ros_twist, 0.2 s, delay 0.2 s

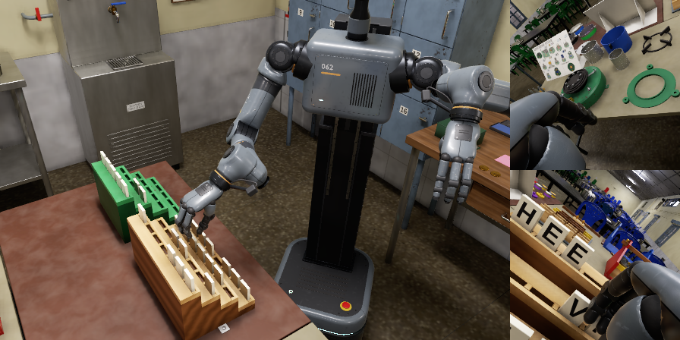R 640 -294 161, 21 -15 -97, 77 -59 26, 17, tips 16 30 123, 25 64 125, 6 63 125, -13 40 66. L 519 277 380, 0 0 -100, -100 0 0, 96, tips 17 13 122, 29 -106 123, 6 -107 125, -18 -107 121. Camera 1431 130 954, -79 -26 -56, -32 95 1

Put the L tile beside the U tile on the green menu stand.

right_twist: {linear: {x: 0.051, y: 0.084, z: -0.043}, angular: {x: 0.00, y: 0.00, z: 0.00}}
right_gripper: {position: 0.017}
right_thumb: {thumb_x: 0.000, thumb_y: 0.000, thumb_z: 0.000}
right_index: {index_x: 0.000, index_y: 0.000, index_z: 0.000}
right_middle: {middle_x: 0.000, middle_y: 0.000, middle_z: 0.000}
right_ring: {ring_x: 0.000, ring_y: 0.000, ring_z: 0.000}
left_twist: {linear: {x: 0.000, y: 0.000, z: 0.000}, angular: {x: 0.00, y: 0.00, z: 0.00}}
left_gripper: {position: 0.096}
left_thumb: {thumb_x: 0.000, thumb_y: 0.000, thumb_z: 0.000}
left_index: {index_x: 0.000, index_y: 0.000, index_z: 0.000}
left_middle: {middle_x: 0.000, middle_y: 0.000, middle_z: 0.000}
left_ring: {ring_x: 0.000, ring_y: 0.000, ring_z: 0.000}
